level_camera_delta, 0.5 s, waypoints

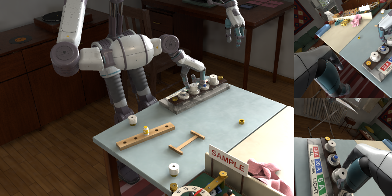R 174 812 1478, 0 100 0, 100 0 -9, 17, tips 21 30 153, 23 82 155, 8 54 90. L 398 691 1700, -1 100 0, -39 0 92, 32, tips 21 -21 153, 22 -94 154, 9 -54 92. Base. Camera 1673, -3 51 86, 100 6 0

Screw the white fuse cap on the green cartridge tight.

R499500501500561500483t504526494i504474491m500500493 L500500500500500500501t500500500i500499500m500500499 B500500500
